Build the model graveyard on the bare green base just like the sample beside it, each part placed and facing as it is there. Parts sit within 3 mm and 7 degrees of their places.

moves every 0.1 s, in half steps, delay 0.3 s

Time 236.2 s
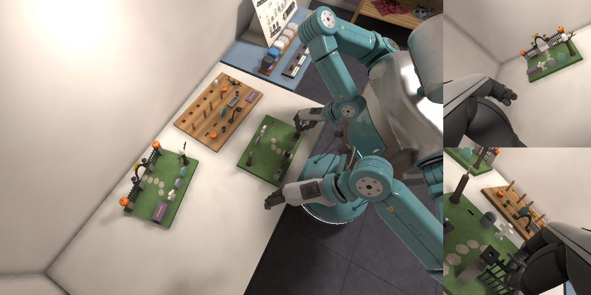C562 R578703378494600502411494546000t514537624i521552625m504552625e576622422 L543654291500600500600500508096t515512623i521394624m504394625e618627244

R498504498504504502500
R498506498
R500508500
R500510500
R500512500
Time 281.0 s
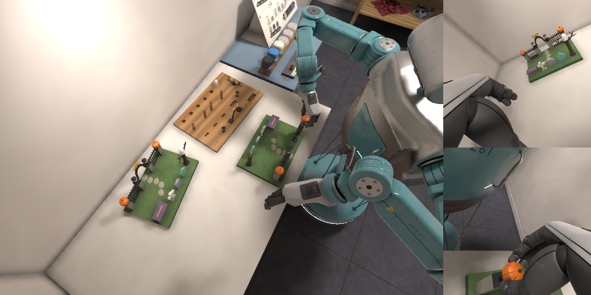C562 R585701387499600502527502404025t515526624i522565625m504566625e591656478 L543654291500600500600500508096t515512623i521394624m504394625e618627244

R500512500
R500512500
R500512500
R500512500
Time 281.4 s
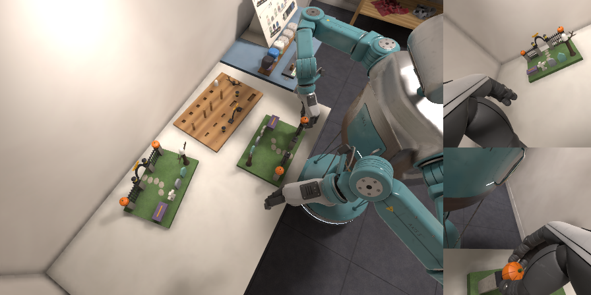C562 R585703387499600502527502404025t516525624i521565625m504566625e591657478 L543654291500600500600500508096t515512623i521394624m504394625e618627244

R500512500
R500510500
R500506500
hold
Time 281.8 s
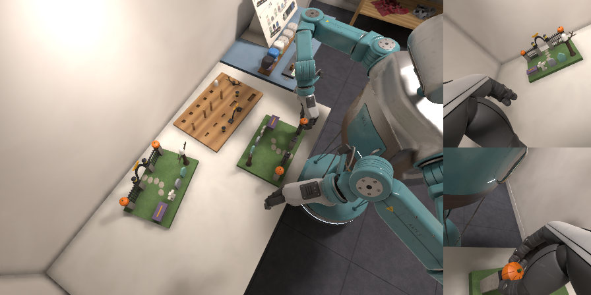C562 R585706387499600502527502404025t516525624i520565625m504566625e592659478 L543654291500600500600500508096t515512623i521394624m504394625e618627244

hold
Rt500508499i500496499m500497500
R500500502t499500500i500500501m500499500
R500498502t500499500i500501500m500501500
R500498500t500499500i500502500m500502500
